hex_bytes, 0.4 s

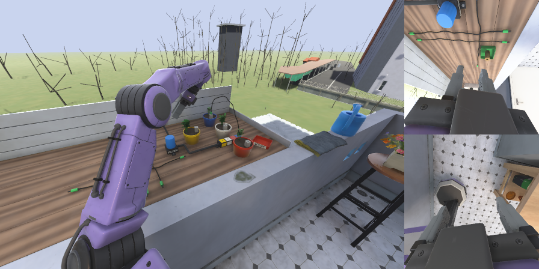R 553 176 -101, 0 100 0, 75 0 -66, 94. L -123 255 571, -56 82 -12, 22 0 -98, 32. Base. Head 41 33. Camera 549, 0 54 84, 100 0 0

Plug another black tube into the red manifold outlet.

8008008008008008000007F87FF7FA800800800A7CC22863A77800800
